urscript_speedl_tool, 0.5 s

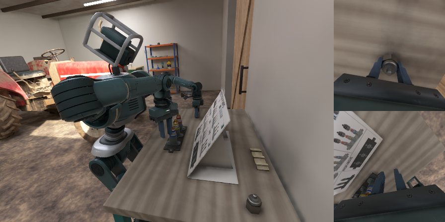R -31 320 587, 0 100 0, -78 0 -63, 26. L 185 470 1115, 0 100 0, 35 1 94, 38. Base. Camera 495, -3 35 93, 100 9 0

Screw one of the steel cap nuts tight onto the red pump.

speedl(in_tool([0.100, 0.040, -0.157, 0.00, 0.00, 0.54]), a=5) # right
rq_move(112) # right
speedl(in_tool([0.017, -0.054, -0.156, -0.02, 0.00, -0.25]), a=5) # left
rq_move(179) # left
set_base([0.000, 0.000, 0.000])
